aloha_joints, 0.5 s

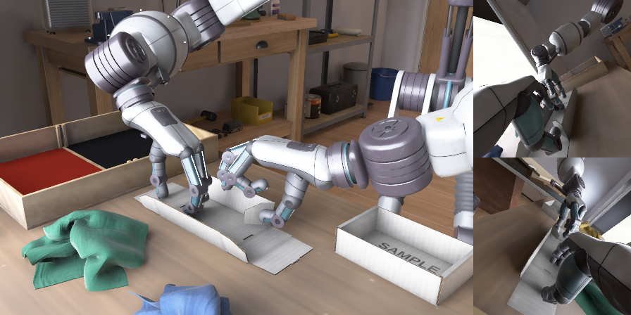R joints 35 58 -18 95 92 -71 -65, 601 -414 22, 2 1 -100, 29 96 1, 62, tips 22 17 153, 30 99 155, 6 100 154. L joints 92 18 -105 86 -12 12 78, 617 -281 47, 3 -56 -83, -3 83 -56, 37, tips 22 -19 141, 23 -97 142, 8 -54 93. Torso joints 484. Camera 1245 -22 401, -85 -37 -38, -40 92 0
[1.604, 0.306, -1.827, 1.502, -0.213, 0.214, 1.362, 0.31, 0.022, -0.019, 0.141, 0.023, -0.097, 0.142, 0.008, -0.054, 0.093, 0.612, 1.009, -0.313, 1.666, 1.599, -1.242, -1.128, 0.52, 0.022, 0.017, 0.153, 0.030, 0.099, 0.155, 0.006, 0.100, 0.154, 0.484]

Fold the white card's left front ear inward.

[1.570, 0.236, -1.772, 1.338, -0.256, 0.555, 1.320, 0.30, 0.024, -0.019, 0.140, 0.023, -0.097, 0.142, 0.008, -0.055, 0.093, 0.620, 1.002, -0.340, 1.664, 1.551, -1.238, -1.117, 0.53, 0.022, 0.017, 0.154, 0.032, 0.103, 0.155, 0.006, 0.100, 0.154, 0.481]
